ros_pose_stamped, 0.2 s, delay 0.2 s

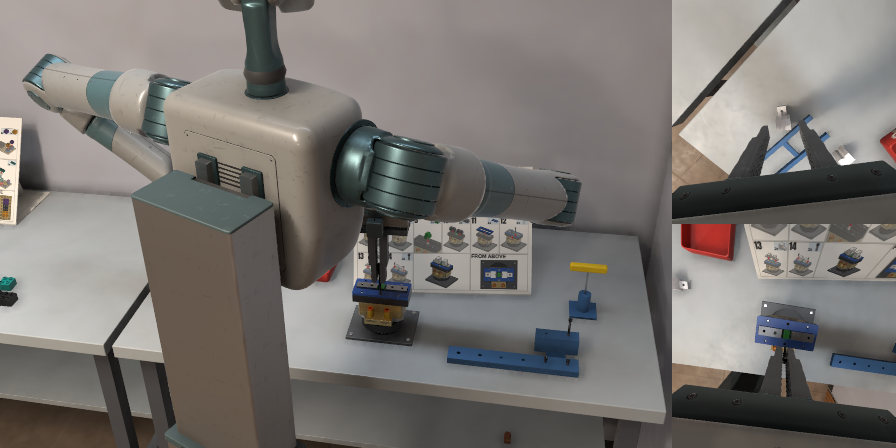R 357 4 1010, 0 0 -100, 40 -92 0, 7. L 229 436 914, 0 0 -100, 98 -21 0, 52. Base. Camera -837 -801 2019, 68 52 -52, 59 -81 -4
right_pose: {position: {x: 0.3566, y: 0.0037, z: 1.0102}, orientation: {x: 0.979, y: 0.204, z: 0.001, w: 0.001}}
right_gripper: {position: 0.0071}
left_pose: {position: {x: 0.2294, y: 0.4364, z: 0.9145}, orientation: {x: 0.777, y: 0.629, z: -0.002, w: 0.002}}
left_gripper: {position: 0.0520}
base: {forward: 0.0000, left: 0.0000, turn_left: 0.000}

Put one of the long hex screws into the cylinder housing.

right_pose: {position: {x: 0.3571, y: 0.0042, z: 1.0057}, orientation: {x: 0.979, y: 0.204, z: 0.001, w: 0.001}}
right_gripper: {position: 0.0000}
left_pose: {position: {x: 0.2295, y: 0.4364, z: 0.9141}, orientation: {x: 0.777, y: 0.629, z: -0.002, w: 0.002}}
base: {forward: 0.0002, left: 0.0000, turn_left: 0.000}
